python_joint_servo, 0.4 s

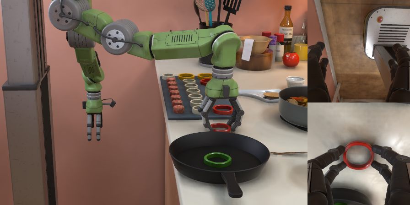R joints 17 -6 61 42 40 -119 17, 511 -330 932, 0 0 -100, 99 11 0, 50, tips 19 -34 146, 18 33 146, -18 34 146, -18 -34 146. L joints 87 -50 35 69 17 -63 21, 86 283 679, 0 0 -100, 0 -100 0, 126, tips 18 74 147, 18 -74 147, -18 -74 147, -18 74 147. Torso joints 831. Base. Camera 259 -1703 1455, 4 95 -31, 100 -4 0
right.servo_j([0.299, -0.104, 1.068, 0.726, 0.706, -2.080, 0.294])
right.gripper.move(0.050)
right.move_thumb(0.019, -0.034, 0.146)
right.move_index(0.018, 0.033, 0.146)
right.move_middle(-0.018, 0.034, 0.146)
right.move_ring(-0.018, -0.034, 0.146)
left.servo_j([1.510, -0.880, 0.611, 1.211, 0.298, -1.103, 0.359])
left.gripper.move(0.126)
left.move_thumb(0.018, 0.074, 0.147)
left.move_index(0.018, -0.074, 0.147)
left.move_middle(-0.018, -0.074, 0.147)
left.move_ring(-0.018, 0.074, 0.147)
torso.move(0.831)
base.move(0.000, 0.000, 0.000)

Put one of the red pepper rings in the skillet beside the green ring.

right.servo_j([0.309, -0.119, 1.148, 0.717, 0.756, -2.166, 0.334])
right.gripper.move(0.035)
right.move_thumb(0.019, -0.029, 0.145)
right.move_index(0.018, 0.026, 0.145)
right.move_middle(-0.018, 0.026, 0.145)
right.move_ring(-0.018, -0.026, 0.145)
left.servo_j([1.511, -0.880, 0.611, 1.211, 0.298, -1.103, 0.358])
